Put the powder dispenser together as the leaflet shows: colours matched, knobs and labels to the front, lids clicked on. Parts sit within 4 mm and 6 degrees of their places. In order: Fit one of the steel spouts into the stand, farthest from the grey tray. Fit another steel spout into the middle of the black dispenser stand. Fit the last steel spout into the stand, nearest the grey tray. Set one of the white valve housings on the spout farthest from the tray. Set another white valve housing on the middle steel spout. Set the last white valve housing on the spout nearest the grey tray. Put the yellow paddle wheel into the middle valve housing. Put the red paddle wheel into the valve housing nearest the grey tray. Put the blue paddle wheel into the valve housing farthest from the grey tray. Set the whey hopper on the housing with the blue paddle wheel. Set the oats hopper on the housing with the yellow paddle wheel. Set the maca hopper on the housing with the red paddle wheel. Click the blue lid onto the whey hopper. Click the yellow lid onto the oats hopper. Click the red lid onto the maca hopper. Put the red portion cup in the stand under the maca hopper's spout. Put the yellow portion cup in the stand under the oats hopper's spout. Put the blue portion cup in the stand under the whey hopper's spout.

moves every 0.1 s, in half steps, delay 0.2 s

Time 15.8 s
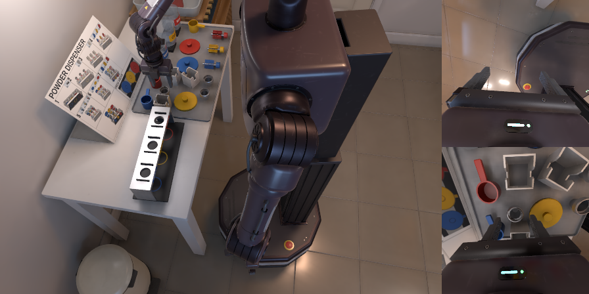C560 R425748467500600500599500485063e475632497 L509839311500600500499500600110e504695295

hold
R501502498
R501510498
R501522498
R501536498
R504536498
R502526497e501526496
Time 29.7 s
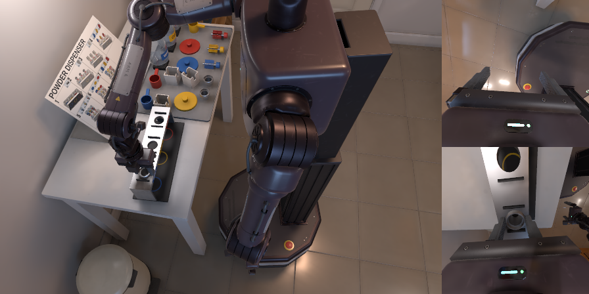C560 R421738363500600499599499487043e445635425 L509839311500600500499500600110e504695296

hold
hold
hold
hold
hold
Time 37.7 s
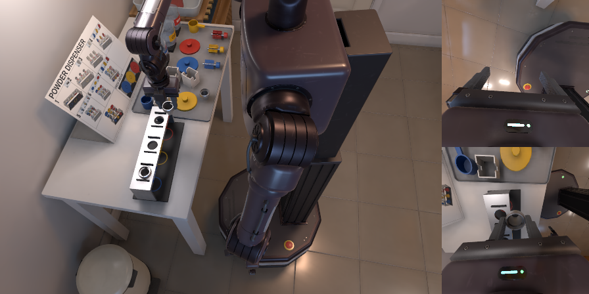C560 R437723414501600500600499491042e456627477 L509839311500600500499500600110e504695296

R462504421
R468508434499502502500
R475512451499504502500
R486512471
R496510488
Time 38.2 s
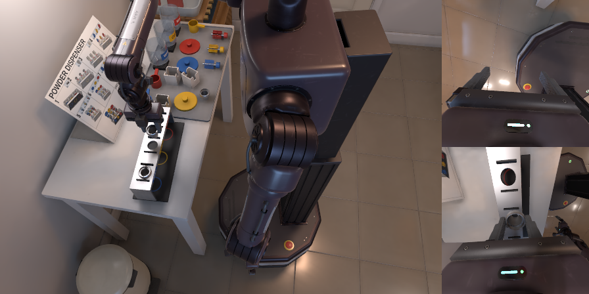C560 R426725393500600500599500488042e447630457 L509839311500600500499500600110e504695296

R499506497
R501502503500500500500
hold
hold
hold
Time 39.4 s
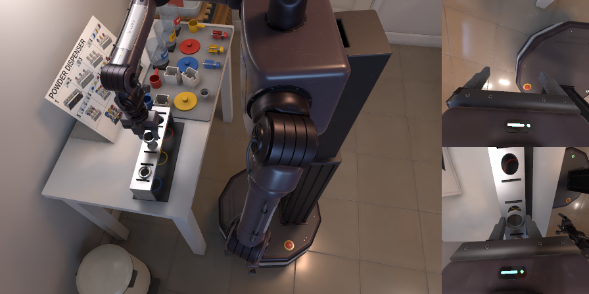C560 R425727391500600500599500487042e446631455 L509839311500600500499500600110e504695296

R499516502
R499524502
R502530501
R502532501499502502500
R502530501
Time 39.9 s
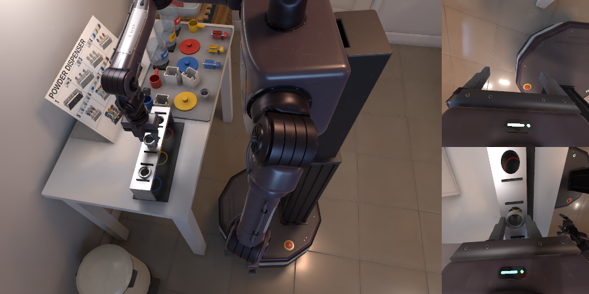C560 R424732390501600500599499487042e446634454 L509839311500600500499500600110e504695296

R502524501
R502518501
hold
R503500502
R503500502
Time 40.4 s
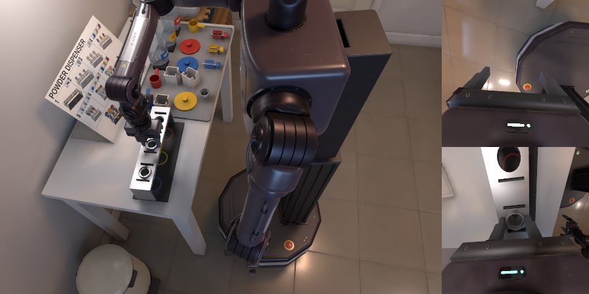C560 R424738390500600500599500486042e447637453 L509839311500600500499500600110e504695296

hold
R502500501500500500518
hold
hold
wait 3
R503498502
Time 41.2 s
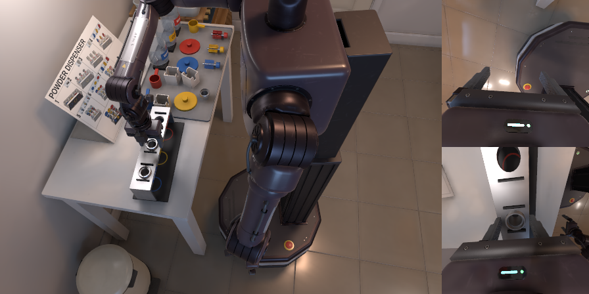C560 R424739390500600500599500486060e447637453 L509839311500600500499500600110e504695296

R503490502
R502480504
R508470513e501478516
R516462526e506472531
R530464548
R541474567500500500503
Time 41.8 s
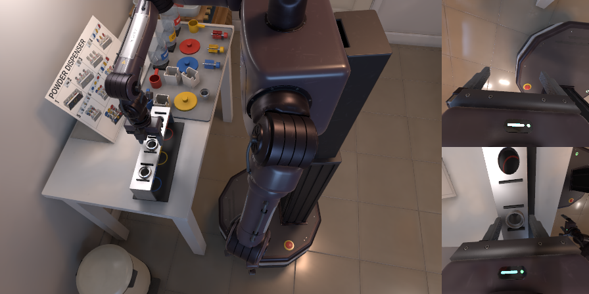C560 R425734392500600500599500486060e447633457 L509839311500600500499500600110e504695295

R547486581
R552496584
R553506585
R553512585501500498503e551496574
R553516585e556496567
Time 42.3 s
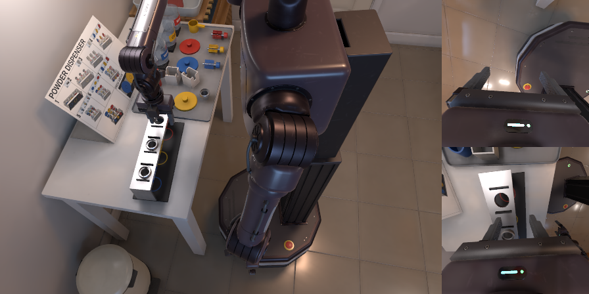C560 R437729412499600499599500486062e458631479 L509839311500600500499500600110e504695296

R552522584e565504569
R551526581e567506561
R551530581
R549532580
R551534578
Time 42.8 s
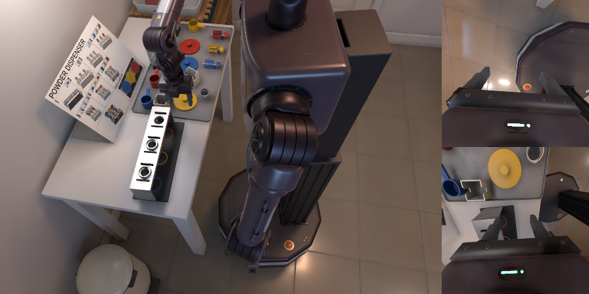C560 R451735435500600500599500486063e477631498 L509839311500600500499500600110e504695295

R547534573
R543534568
R535530558
R530524545
R520514528
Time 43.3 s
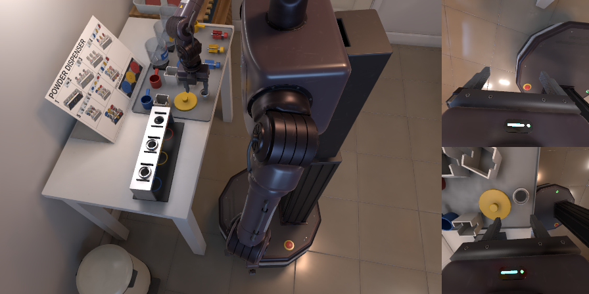C560 R464745456500600500599500486063e498633508 L509839311500600500499500600110e504695295

R510508517
R504504508
R504500501
hold
hold
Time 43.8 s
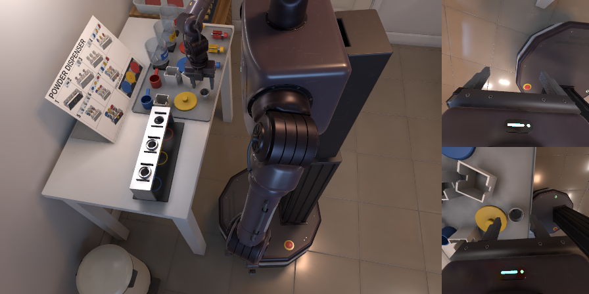C560 R467748462500600500599500486063e503633509 L509839311500600500499500600110e504695295

hold
hold
R499498497
hold
hold
hold
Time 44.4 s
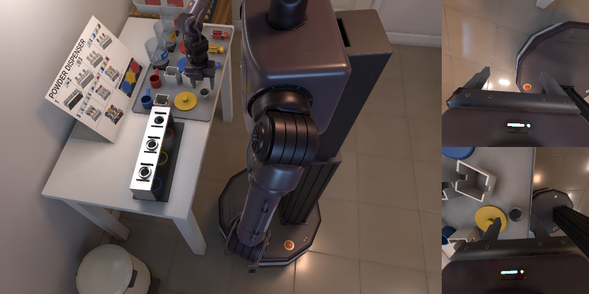C560 R467748462500600500599500486063e503633509 L509839311500600500499500600110e504695295

R502506497500502500500
R502516497
R504528498
R504536498502502501500e486520495
R503530499
R503520499
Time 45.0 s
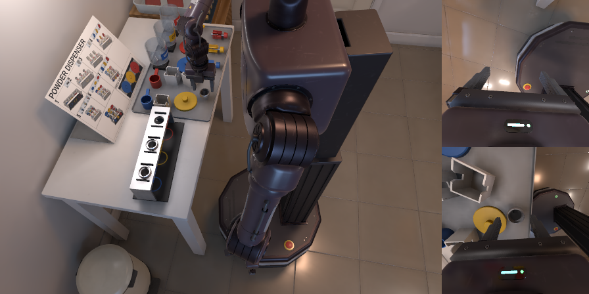C560 R467753462500600500599500485063e499635508 L509839311500600500499500600110e504695295

R499508497
hold
hold
R503498499500500500460
R503498499500500500460
R501498498500500500460
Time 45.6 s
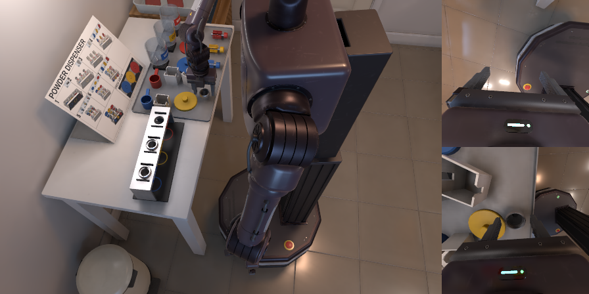C560 R467757462500600500599500484063e498637508 L509839311500600500499500600110e504695295

hold
R501500498500500500460
R503500499500500500490
R503498499500500500490
R503490499500500500490
R499480497
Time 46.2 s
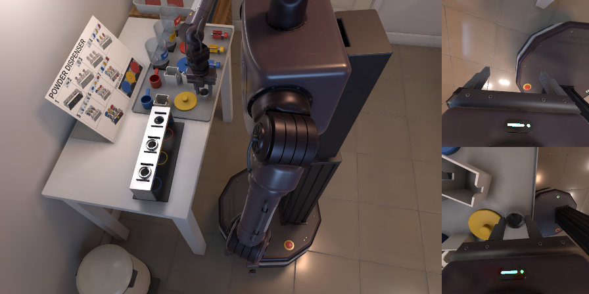C560 R467757462500600500599500484043e498637508 L509839311500600500499500600110e504695295

R496462492
R487446484
R475436469
R461430454500498500500
R451432444
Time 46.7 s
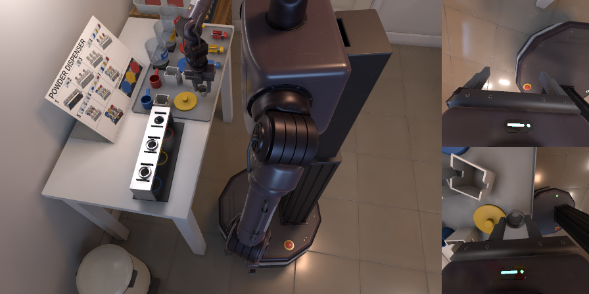C560 R465748459500600500599500484043e499634508 L509839311500600500499500600110e504695295

R447436437
R443442432e416486464
R441448430
R438458428
R437468425
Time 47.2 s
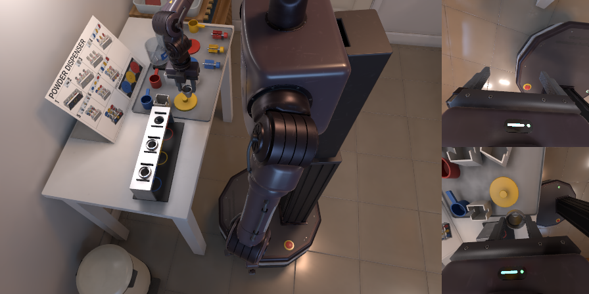C560 R450730442500600500599500485043e480631500 L509839311500600500499500600110e504695296

R436478424e420486433
R438488428e426478427
R447498439499498502500
R461506454
R478512473
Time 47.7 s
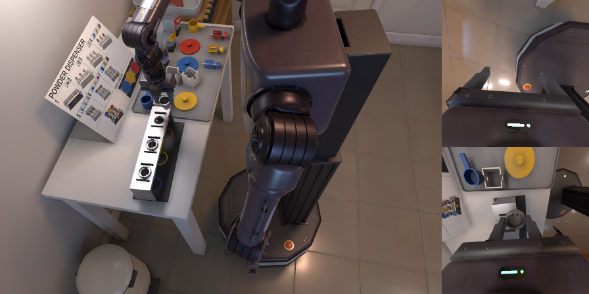C560 R432724422500600500599500485043e460628483 L509839311500600500499500600110e504695296

R491514489
R498510499
R502502501
hold
hold
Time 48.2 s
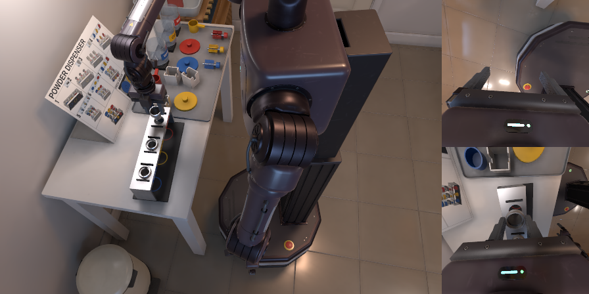C560 R427727417500600500599500486043e457630478 L509839311500600500499500600110e504695296

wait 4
R503506502
R503516502
R503524499503500499500
R501528498
R501530498
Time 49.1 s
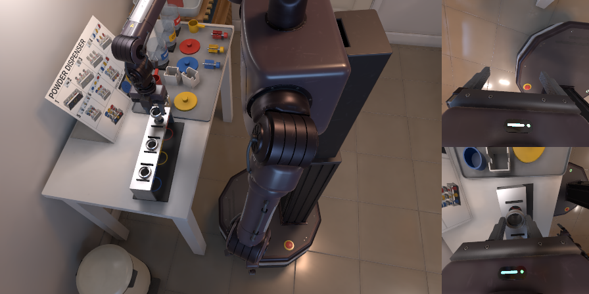C560 R428729417500600500599500486043e457632478 L509839311500600500499500600110e504695296

R502530501
R503526502
R502518501
R502508501
hold
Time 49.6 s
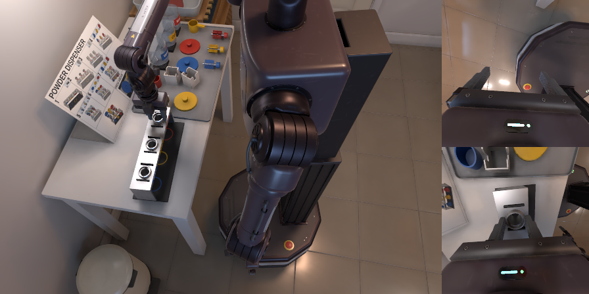C560 R428738417500600501599500486043e456636476 L509839311500600500499500600110e504695296

hold
R503500499500500500518
hold
hold
hold
R502498501
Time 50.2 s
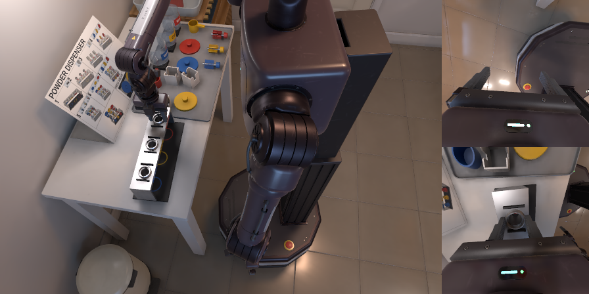C560 R428738417500600501599500486055e456636476 L509839311500600500499500600110e504695296

hold
R502494501
R502484501
R504472508500496500500
R508462520500488500500e509472518
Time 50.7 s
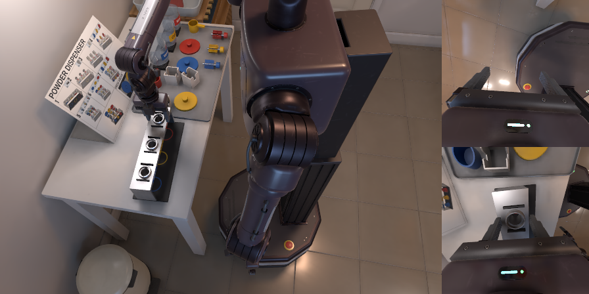C560 R428737417500600501599500486061e456635476 L509839311500600500499500600110e504695296

R516460540500478500500
R525466563498470499500
R531478579498466499509
R534490589500464500500
R534500589500464500500
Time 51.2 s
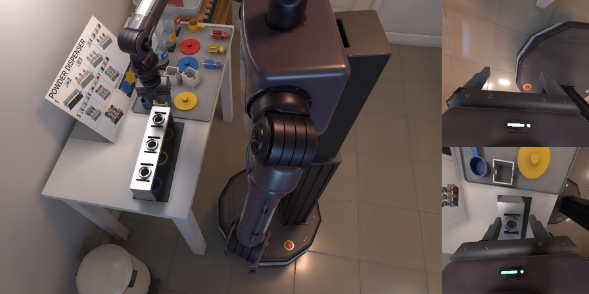C560 R432728430500600500600500509061e465628489 L509839311500600500499500600110e504695296

R532508588500464500500
R533516586500462500500e569498548
R533520586500462500500e569500540
R532524585500464500500e567502536
R533530583500464500500
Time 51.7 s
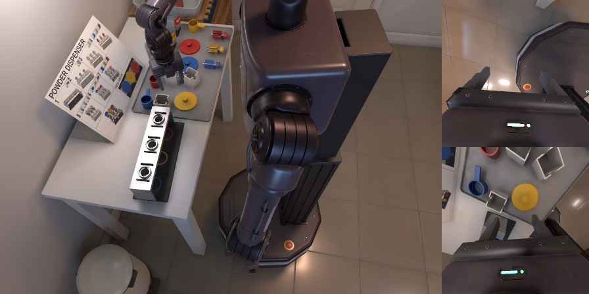C560 R441731455500600500590500543070e486628503 L509839311500600500499500600110e504695296

R532532580500464500500
R532534578500464500500
R527532570500466500500
R522526556501472503500
R516520540502480501500
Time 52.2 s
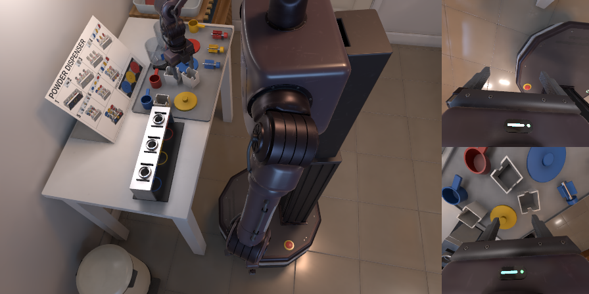C560 R449740478501600499570500571070e502630509 L509839311500600500499500600110e504695295

R512512525500488500500
R506506512500494500500
hold
hold
hold
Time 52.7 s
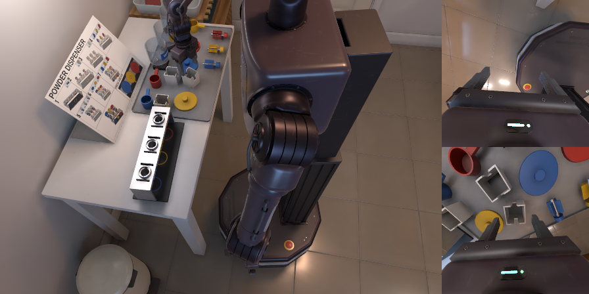C560 R452744484500600500562500578070e506630510 L509839311500600500499500600110e504695296

hold
hold
R501498496
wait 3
R503506499
R503516499
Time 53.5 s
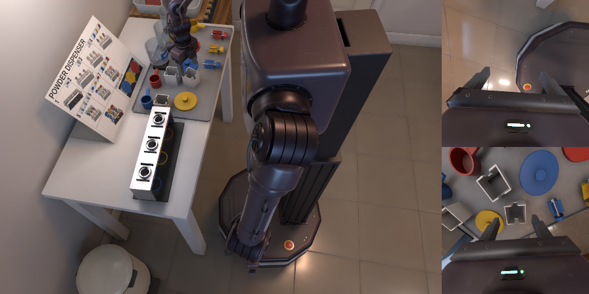C560 R452744484500600500562500578070e506630510 L509839311500600500499500600110e504695296

R501528498
R501538498e480514494
R503534499502500501500
R503520499
R501506498
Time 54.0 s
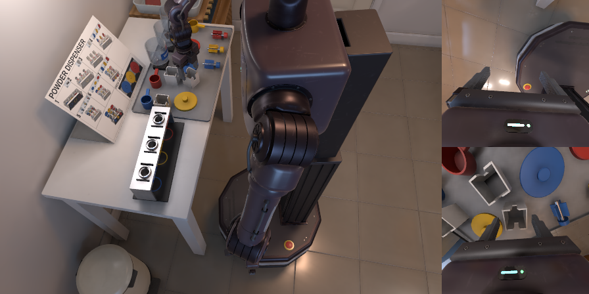C560 R452752484500600500562500578070e502633509 L509839311500600500499500600110e504695295

hold
R501498498
R501498498500500500460
R501498498500500500460
R501498498500500500460
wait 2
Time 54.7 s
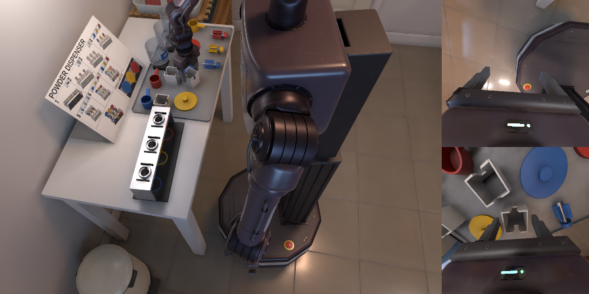C560 R452753484500600500562500578070e501633509 L509839311500600500499500600110e504695295

R503498499500500500460
R503498499500500500460
R501498498500500500490
R501498498500500500490
R501490498500500500490
R501478498
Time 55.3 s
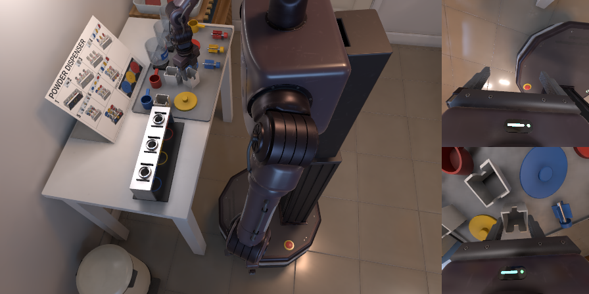C560 R452753484500600500562500578051e501633509 L509839311500600500499500600110e504695296

R501460496502498501500
R500444493502494501500
R498426482500492500500
R495414468498490499500
R491416450500490500500
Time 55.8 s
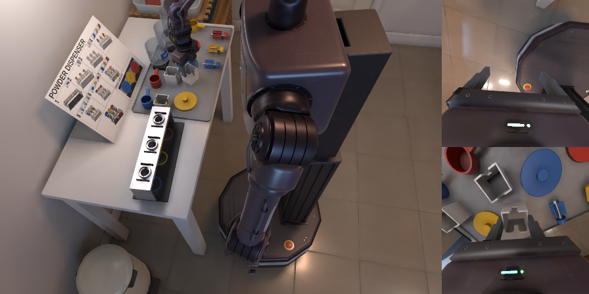C560 R452743483500600500560500580051e507631510 L509839311500600500499500600110e504695296

R485424434500490500500
R479438418501488498500
R479454408501488498500
R478466402500488500500e415490476
R476474401500488500500e411488468
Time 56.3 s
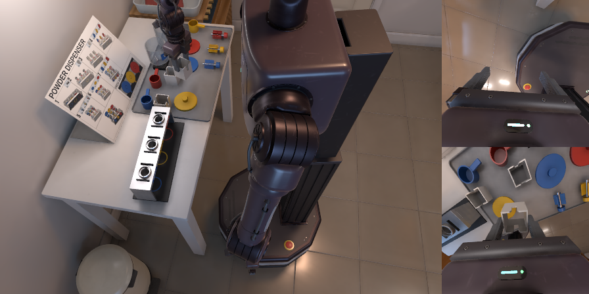C560 R447723466500600500551500586051e499629508 L509839311500600500499500600110e504695296

R477480399498488499500e409488457
R476482396498490499500e407484448
R475484398500490500500e406474435
R475486398499488502500e413462428
R477490399499488502500e421470421
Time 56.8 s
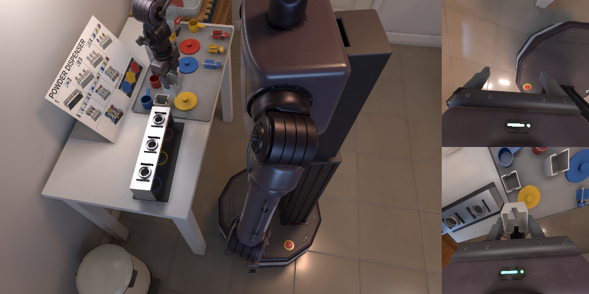C560 R440717438500600500542500591051e473624495 L509839311500600500499500600110e504695295

R477494399500488500500e427484419
R477496399500488500500e434480409
R475498398499490502500e444480405
R474500400499490502500
R477502399500488500500
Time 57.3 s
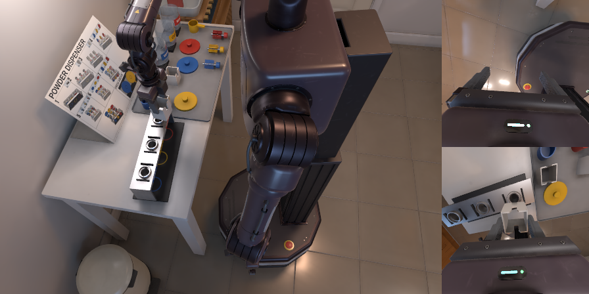C560 R433715410500600500531500595051e453617471 L509839311500600500499500600110e504695295

R477504399500488500500
R476506401499488502500
R478508405499490502500
R479508410499490502500
R482506424499490502500e497506416
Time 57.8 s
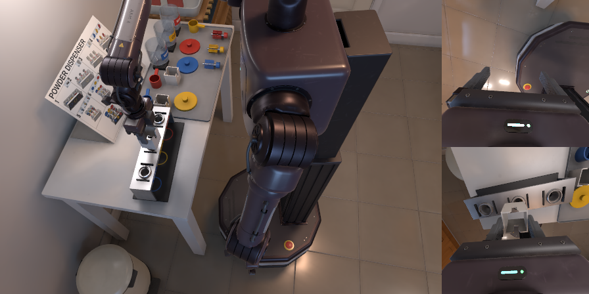C560 R425717381500600501520499598051e445620443 L509839311500600500499500600110e504695295

R485504441499492502500
R490502462
R496502481498498499500
R499500494
hold
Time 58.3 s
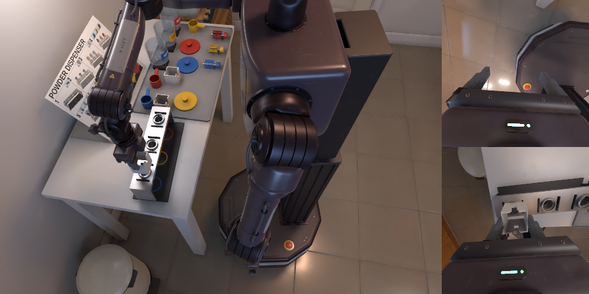C560 R421719364500600500514500599051e445621428 L509839311500600500499500600110e504695296

hold
hold
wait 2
R504500505
hold
R502498504
